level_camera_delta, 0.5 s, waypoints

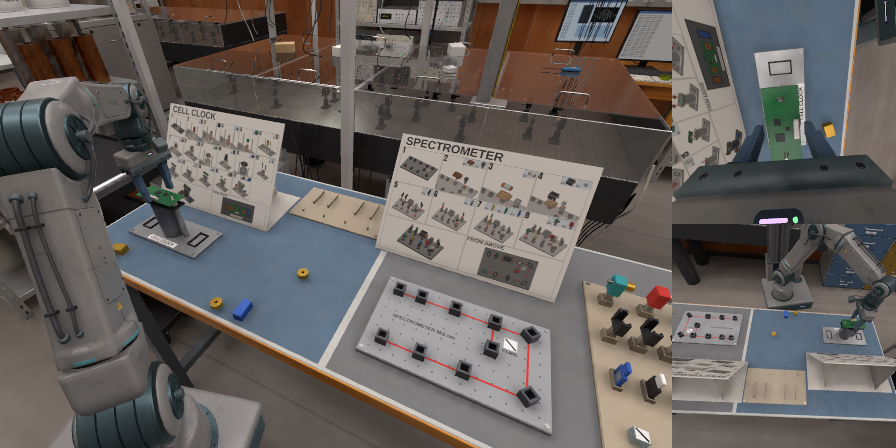R -461 445 707, 0 100 0, -45 0 -90, 57. Base. Camera 595, -1 62 78, 100 1 0

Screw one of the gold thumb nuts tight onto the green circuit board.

R540478447500459500500
